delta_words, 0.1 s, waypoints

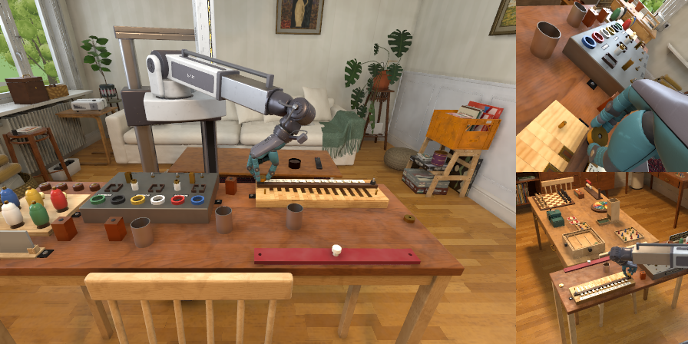R 20 358 704, 0 100 0, -99 0 -10, 18, tips 13 30 122, 24 61 123, 6 65 123, -8 28 64, -17 31 56. Base. Camera 426, 1 44 90, 100 -2 0

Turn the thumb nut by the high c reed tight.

R up 1 away 2 tipaway 0 close 15t506523491i497488497m499487494r500500500l500500501 B500500500
